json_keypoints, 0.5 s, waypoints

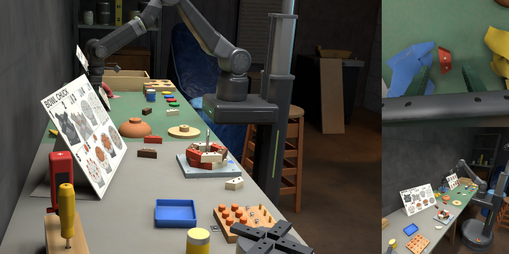R 673 65 93, 0 0 -100, 0 100 0, 56. Base. Camera 659 1884 527, -21 -94 -28, -98 20 5
{"arm": {"points": [673.0, 64.9, 212.5, 673.1, 26.8, 92.6, 673.2, 102.6, 92.5]}, "base": [0.0, 0.0, 0.000]}

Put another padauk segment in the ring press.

{"arm": {"points": [686.8, 64.1, 143.2, 687.5, 30.1, 23.2, 686.2, 97.9, 23.1]}}
